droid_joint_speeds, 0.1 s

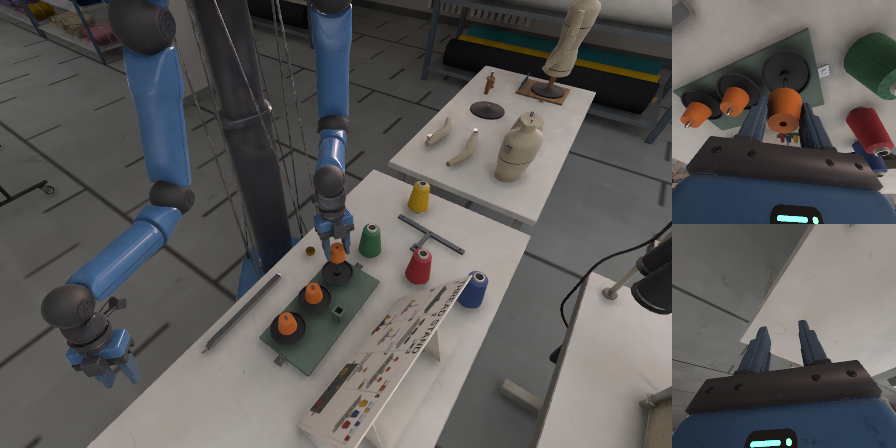R joints 46 14 88 5 -91 -22, 434 -551 134, 19 -8 -98, 40 92 0, 40. L joints -35 -2 108 -5 -94 22, 403 14 130, 20 -5 -98, 21 98 0, 44. Torso joints 759. Base. Camera 901 -305 884, -57 36 -74, 55 84 -1

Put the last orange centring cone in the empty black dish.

[0.00, 0.00, 0.00, 0.00, 0.00, 0.00, 0.57, -0.01, -0.02, -0.15, 0.00, 0.17, 0.02, 0.68, 0.000, 0.000, 0.000, 0.00]
